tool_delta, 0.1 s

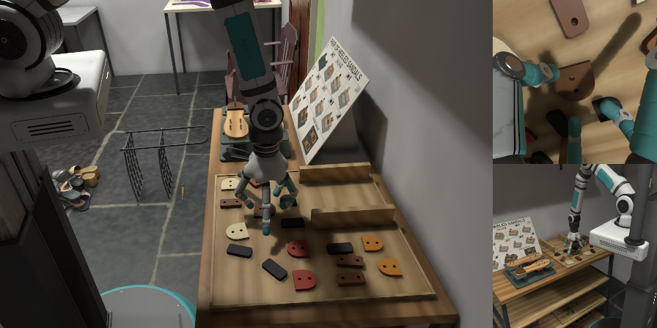R 25 601 712, 0 100 0, 97 0 26, 66, tips 0 -41 143, 113 -37 129, 24 33 142, -24 33 143, -113 -37 129. Base. Camera 1442, -2 56 83, 100 4 0

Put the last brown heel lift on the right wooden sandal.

R501497508500500500499t500500500i500500500m501500500r500500500l500500500 B500500500
